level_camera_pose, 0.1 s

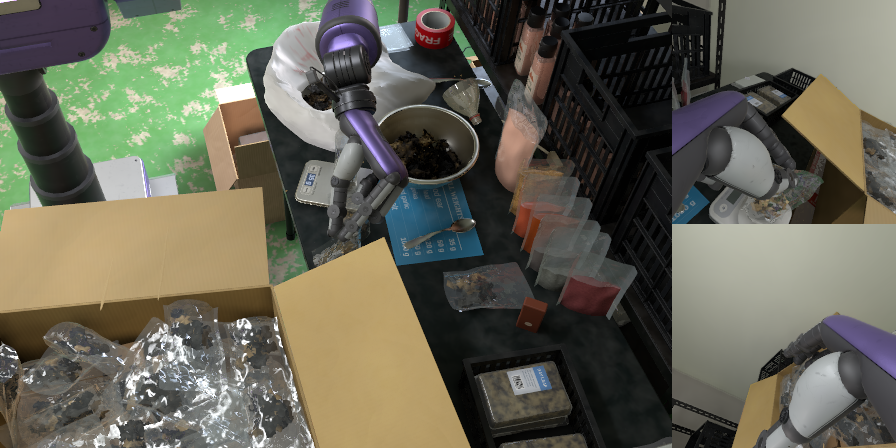R -607 970 735, 99 6 10, 9 14 -99, 168, tips 26 -18 216, 37 182 218, 7 183 219, -22 184 213, -49 181 180. L 13 1216 915, -42 62 -66, -84 0 54, 0, tips 22 -64 219, 30 -89 220, 11 -79 110, -18 -75 98, -39 -73 89. Camera 2194, 0 79 61, 100 0 0
R348742434599506510509514401168t500500500i500500500m500500500r500500500l500500500 L503804479458562434416500554000t500500500i500500500m500500500r500500500l500500500

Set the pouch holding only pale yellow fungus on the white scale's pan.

L503805479458562434416500554000t505487497i501507498l501500500
